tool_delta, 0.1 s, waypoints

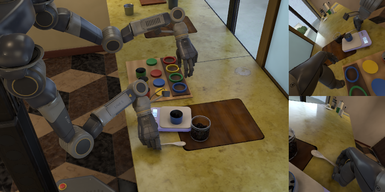R 15 888 774, 26 96 -7, 6 -9 -99, 0, tips 18 33 107, 19 57 108, 5 34 96, -10 42 59, -22 40 53. L 139 764 1107, 0 100 0, -34 0 94, 65, tips 15 -6 125, 24 -87 125, 7 -87 125, -10 -40 66, -22 -39 59. Base. Camera 887, -3 63 77, 100 5 0

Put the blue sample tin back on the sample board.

R500499500500500499510t500495500i499508500m501507481r500498505l501499506 L500499500500500498500t500500500i500500500m500500500r500500500l500500500 B499500500
